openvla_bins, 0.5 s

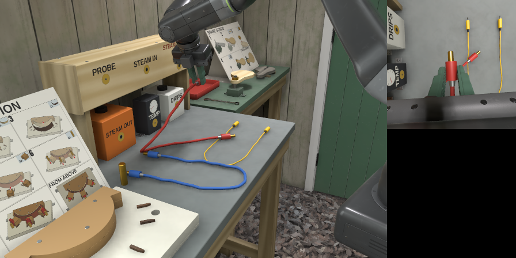R 17 -157 1076, 23 70 68, 89 14 -44, 19. Base. Camera 497, -3 -92 -40

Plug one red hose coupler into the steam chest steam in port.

98 104 139 124 29 90 1 128 128 128
